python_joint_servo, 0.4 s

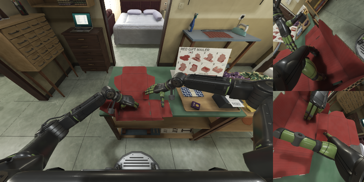R joints 86 45 -107 95 84 -42 -20, 511 -171 862, 11 -22 -97, 37 91 -17, 96, tips 122 2 32, 27 144 96, 6 155 101, -18 145 97, -38 123 85. L joints 38 30 -52 98 67 -66 -43, 439 50 816, 11 0 -99, -5 100 -1, 81, tips 14 1 124, 23 -96 125, 6 -94 125, -10 -41 65, -21 -39 58. Torso joints 433. Base. Head 0 49. Camera 98 -2 1399, 66 0 -75, 0 -100 0
right.servo_j([1.501, 0.787, -1.860, 1.664, 1.466, -0.733, -0.348])
right.gripper.move(0.096)
right.move_thumb(0.122, 0.002, 0.032)
right.move_index(0.027, 0.144, 0.096)
right.move_middle(0.006, 0.155, 0.101)
right.move_ring(-0.018, 0.145, 0.097)
right.move_little(-0.038, 0.123, 0.085)
left.servo_j([0.667, 0.531, -0.908, 1.709, 1.178, -1.156, -0.746])
left.gripper.move(0.081)
left.move_thumb(0.014, 0.001, 0.124)
left.move_index(0.023, -0.096, 0.125)
left.move_middle(0.006, -0.094, 0.125)
left.move_ring(-0.010, -0.041, 0.065)
left.move_little(-0.021, -0.039, 0.058)
torso.move(0.433)
base.move(0.000, 0.000, 0.000)
head.move(0.001, 0.852)

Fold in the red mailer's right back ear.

right.servo_j([1.512, 0.620, -1.883, 1.560, 1.413, -0.837, -0.274])
right.move_thumb(0.122, 0.000, 0.032)
right.move_index(0.027, 0.144, 0.097)
right.move_middle(0.003, 0.153, 0.103)
right.move_ring(-0.018, 0.144, 0.098)
right.move_little(-0.038, 0.123, 0.086)
left.servo_j([0.657, 0.531, -0.916, 1.694, 1.168, -1.149, -0.756])
left.gripper.move(0.079)
left.move_thumb(0.015, 0.000, 0.124)
left.move_index(0.024, -0.093, 0.126)
left.move_middle(0.006, -0.093, 0.125)
